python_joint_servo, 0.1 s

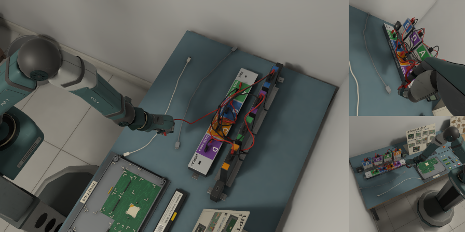R joints 53 43 121 -20 -1, 372 -395 138, -1 0 -100, 61 -79 0, 0, tips 16 37 124, 16 55 125, 6 45 63. Torso joints 768. Base. Camera -69 -799 1431, 35 28 -89, 50 -86 -7
arm.servo_j([0.928, 0.743, 2.115, -0.358, -0.023])
arm.gripper.move(0.000)
arm.move_thumb(0.016, 0.037, 0.124)
arm.move_index(0.016, 0.055, 0.125)
arm.move_middle(0.006, 0.045, 0.063)
torso.move(0.768)
base.move(0.000, 0.000, 0.000)

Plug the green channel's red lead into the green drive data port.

arm.servo_j([0.929, 0.744, 2.112, -0.355, -0.024])
arm.move_thumb(0.017, 0.047, 0.121)
arm.move_index(0.018, 0.044, 0.121)
base.move(0.048, 0.000, -0.004)
